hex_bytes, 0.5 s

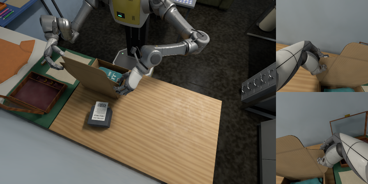R -413 582 440, 60 64 -48, -62 0 -78, 19, tips 16 34 134, 25 68 135, 7 70 135, -11 70 131. L -104 583 313, -76 65 8, 10 0 99, 14, tips 17 -38 133, 24 -67 135, 6 -70 135, -11 -71 132. Base. Camera 812, 1 90 43, 100 -1 0

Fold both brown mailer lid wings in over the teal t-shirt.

7FF7FF80980C7FF7F7CFF8057FA80380080B8018007FE8088007E78007FE806800800800800D4E8048168038058038038008127FC80082A800800800800
